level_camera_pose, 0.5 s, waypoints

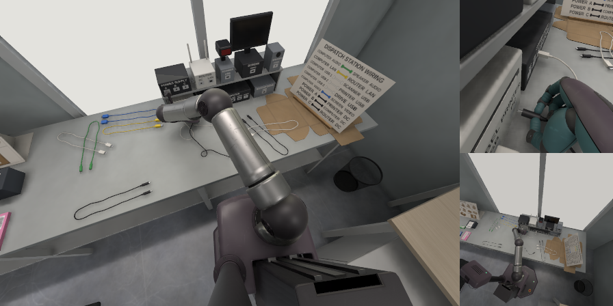R -207 732 645, -14 88 45, 96 0 29, 1, tips 18 35 106, 19 56 108, 7 45 63, -10 43 56, -22 42 51. Base. Head -6 61. Camera 753, 0 87 49, 100 0 0
R448683411486588545596500529001t500500500i500500500m500500500r500500500l500500500 B500500500 E500500

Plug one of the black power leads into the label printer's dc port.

R448682413486588545596500529000t502511494i502491495m500499501l501500500
